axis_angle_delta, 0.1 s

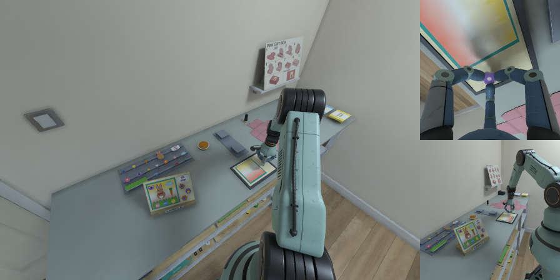R 350 -434 39, 0 1 -100, 50 -87 -1, 19, tips 0 -19 132, 14 8 133, -15 9 133. Base. Camera 37 163 769, 61 -41 -68, -56 -83 0

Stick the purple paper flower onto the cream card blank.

position: -1.0 -1.6 -0.8; rotation: -0.84 0.54 -0.02 0.4; gripper: 0.4; thumb: 0.0 0.3 -0.2; index: -0.4 -0.2 -0.2; middle: 0.4 -0.2 -0.2
base: 0.0 0.0 0.0
